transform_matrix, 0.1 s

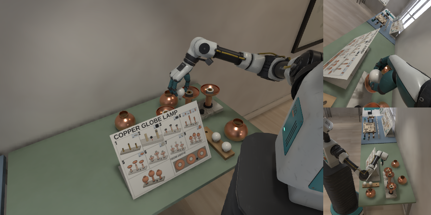R 438 -377 288, 0 1 -100, 68 74 0, 37, tips 15 20 124, 24 72 125, 6 73 125, -10 43 56, -22 41 51. Base. Camera 213 396 857, 30 -71 -64, -93 -35 -5
matrix: -0.737 0.676 -0.005 0.438 0.676 0.737 0.005 -0.377 0.007 0.001 -1.000 0.288; gripper: 0.037; thumb: 0.015 0.020 0.124; index: 0.024 0.072 0.125; middle: 0.006 0.073 0.125; ring: -0.010 0.043 0.056; little: -0.022 0.041 0.051
base: 0.000 0.000 0.000

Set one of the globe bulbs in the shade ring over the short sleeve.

matrix: -0.736 0.677 -0.005 0.438 0.677 0.736 0.007 -0.379 0.008 0.002 -1.000 0.288; gripper: 0.023; thumb: 0.016 0.033 0.122; index: 0.023 0.066 0.124; middle: 0.006 0.066 0.124; little: -0.021 0.041 0.052
base: 0.030 0.035 -0.001
